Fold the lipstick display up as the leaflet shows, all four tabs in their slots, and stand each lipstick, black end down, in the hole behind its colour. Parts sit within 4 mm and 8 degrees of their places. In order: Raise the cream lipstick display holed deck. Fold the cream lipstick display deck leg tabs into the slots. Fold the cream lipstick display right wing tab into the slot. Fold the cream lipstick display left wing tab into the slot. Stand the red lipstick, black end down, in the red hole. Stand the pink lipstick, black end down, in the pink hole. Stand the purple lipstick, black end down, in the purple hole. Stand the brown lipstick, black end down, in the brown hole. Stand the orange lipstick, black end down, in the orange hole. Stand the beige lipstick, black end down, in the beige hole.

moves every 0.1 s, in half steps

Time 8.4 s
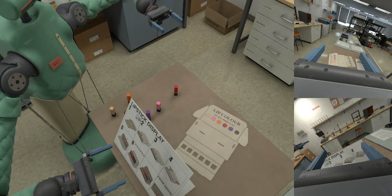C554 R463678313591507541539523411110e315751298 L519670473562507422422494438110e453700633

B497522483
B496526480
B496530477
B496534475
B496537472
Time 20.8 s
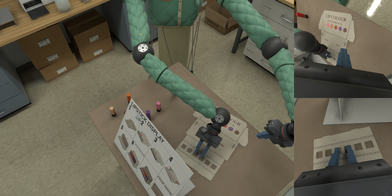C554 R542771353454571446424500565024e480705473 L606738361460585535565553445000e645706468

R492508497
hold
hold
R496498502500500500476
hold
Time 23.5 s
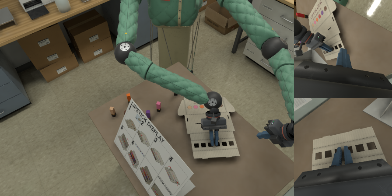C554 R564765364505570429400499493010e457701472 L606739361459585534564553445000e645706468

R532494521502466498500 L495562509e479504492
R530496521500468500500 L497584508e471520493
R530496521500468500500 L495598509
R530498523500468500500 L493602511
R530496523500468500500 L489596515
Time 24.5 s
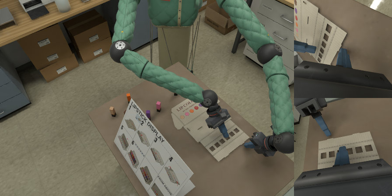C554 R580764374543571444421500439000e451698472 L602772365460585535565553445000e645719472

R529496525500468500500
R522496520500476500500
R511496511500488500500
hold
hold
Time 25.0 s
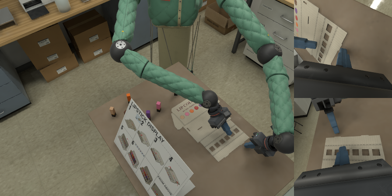C554 R584764377550571450430500429000e452697471 L602772365459585535565553445000e645719472

R498496504500500500524 L499494506
hold
L498496504
hold
hold
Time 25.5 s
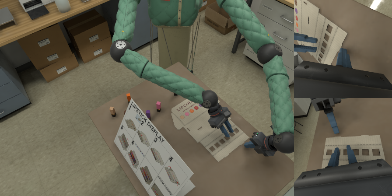C554 R584764377550571450430500429024e452697471 L602772365459585535565553445000e646719472

R484500506500510500500
R470504505500520498500
R464512503500524498500
R470518497500522500500
R489524489500516500500
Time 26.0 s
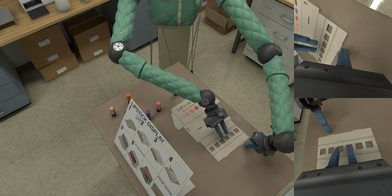C554 R578768376542571443419500441024e448700472 L602772365460585534565553445000e646719472

R504526483
R511524487
R507516489
R504508496
hold
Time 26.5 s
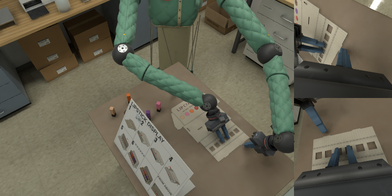C554 R580772373541570442418500443024e453704473 L602771365460585534565553445000e646719472

hold
R500502500500500500476
hold
hold
hold
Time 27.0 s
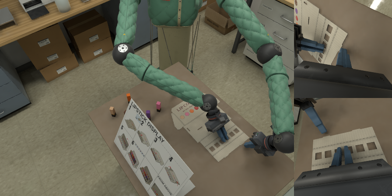C554 R580772373541570442418500443010e453704472 L602772365459585534565553445000e645719472

hold
hold
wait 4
L496494504
L497492506
hold
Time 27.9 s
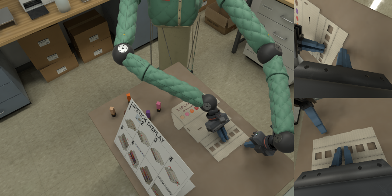C554 R580772372541570442418500443010e453704472 L602771365459585534565553445000e646719472

hold
hold
R500482504e518492496 L496494502
R503464506500498500500 L494494505
R507454509500492500500
R512464517500486500500
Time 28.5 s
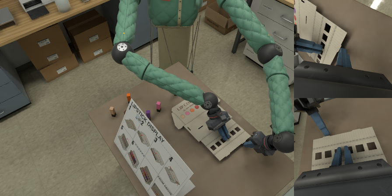C554 R581768373542570443419500441010e453700472 L602771365459585535565553445000e646719473

R516474521500478500500
R520486522500472500500
R518492522500472500500
R516496521500476500500
R510496515500486500500 L498496502
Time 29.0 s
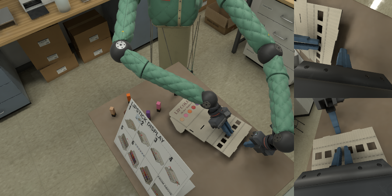C554 R585765378553570453434500425010e452698471 L602771365459585535565553445000e646719473

hold
hold
hold
L482496518
R498502504 L465496532
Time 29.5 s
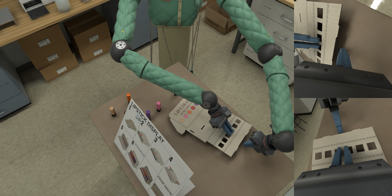C554 R586765378554570454435500424010e452698471 L601771366459585534565553445000e647720473

R498514504 L467496531
R498528504 L476492522
R500530500500500500500 L478484518498500498500
R502528500 L474480521495500494500
R504516500 L468480525491500491500
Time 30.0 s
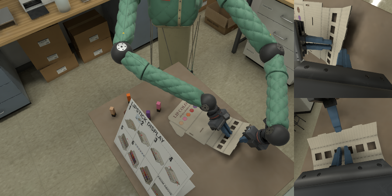C554 R585771379554571455436500424010e452701472 L595769371461586532566550445000e651722477

R504512500 L463484532491500489500
L461494532493500491500
L466498527
L487496509505502506500
L507484491512502515500
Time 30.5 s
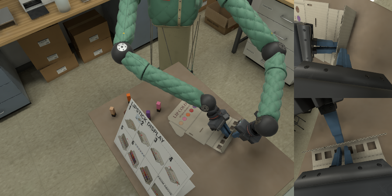C554 R585772379554571454435500424010e453702472 L590767376466590528569544442000e654723479

L524474480518500522500
R502504502500500500512 L530470475520500524500
L521476484514500517500
hold
R498498502
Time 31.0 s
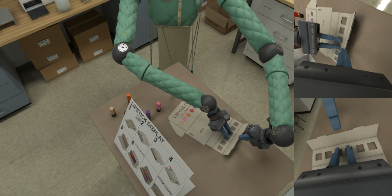C554 R586772378554571454435500424022e453702472 L595762371454580539561560449000e649721475

R498496502 L498492502500500500540
R498482504e514498499 L498472502507500507540
R495468507498500498500e506490497 L498456502513500515540
R480466520495500494500 L498474504514500517540
R461480536493500493500 L497508506509500511500
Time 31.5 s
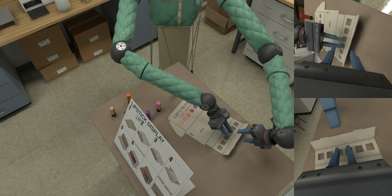C554 R585768379555569453435500424022e450699472 L595757371447573544556568453055e646720473

R452498541 L487534513
R458512538498498496500 L478534518
R474520527 L474528525e484516498
R489524513 L474516525e486512497
R499522506 L482504518e481506492
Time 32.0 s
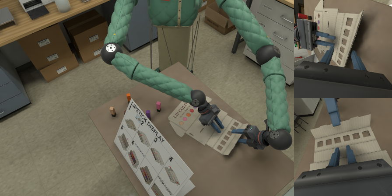C554 R576771386557567452436500423022e438704475 L590765375446571545554570454054e647725476

R498522504 Le475500486
R496524504
hold
hold
hold
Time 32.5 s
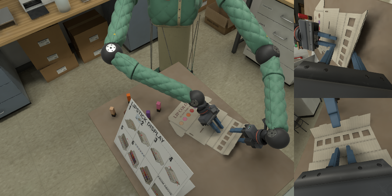C554 R576772386558565451436500423022e438705475 L589765376446571545554570454054e646725476

L500498502
hold
hold
R498524504
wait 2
L487498509
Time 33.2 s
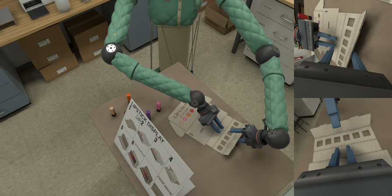C554 R576772386559565451436500423022e438706475 L589766376446571545554570454054e646725476

L479498516
L479490516
L485478513
L485468513
L483464514
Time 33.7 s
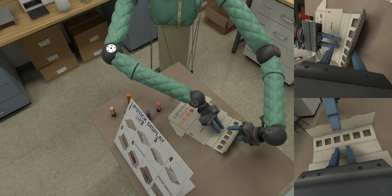C554 R577772386559565451436500423022e438706475 L586763378447572544555570454056e648726477

L479464516
L478466518500500500500
L478472518498500498500
L481480516
L498498502502500502500
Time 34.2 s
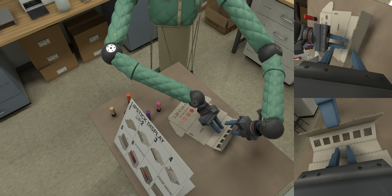C554 R576772386559565451436500423022e438706476 L582756382448574543556568453055e651726478

L517514486507500505500
L524528480
L519538484
L510536495
L496530504
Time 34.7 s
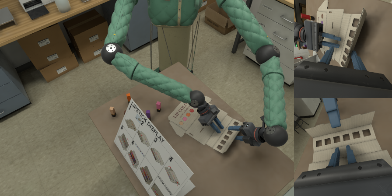C554 R576772386559565451436500423022e438706476 L587763378446571545555570455055e647726476

L485516513e487506495
L478504518500500502500
L478488520
L476480520504502504503
L474472521507502507500
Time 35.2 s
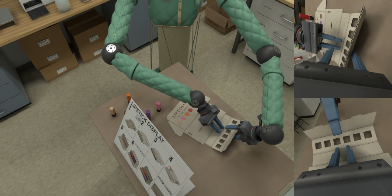C554 R577772386559565451436500423022e438706475 L584764380446571545555570454056e649727478

L472468523507500509504e489498493
L472472525507500509500e493496495
L470476525509500511500
L470484525509500511500
L470490525509500511500
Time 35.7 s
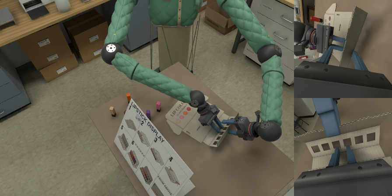C554 R576772386558565451436500423022e438706475 L579758385442565548550576458060e650727479

L472494523509500511500
L476500520509502509500
L489512507502502500503
R504522500 L504524496493500491500
R502516500 L511536489488500485500
